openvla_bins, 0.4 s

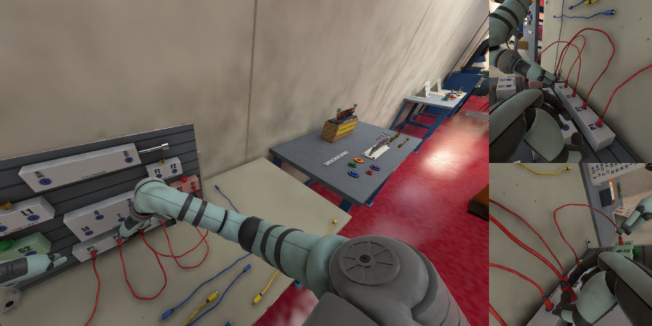R -336 219 526, -18 47 86, -78 47 -42, 2, tips 15 28 90, 17 47 92, 6 38 53. L -477 250 392, -47 43 78, -78 21 -59, 13, tips 14 -22 91, 14 -57 92, 5 -37 62. Base. Head -38 31. Camera 637, 5 -82 -57

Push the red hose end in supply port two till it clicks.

94 126 122 120 132 122 0 128 134 124 129 123 123 128 128 128 99 112 111 124 124 134 40 128 128 128 128 128 128 128 128 128 128 128 128 128 128
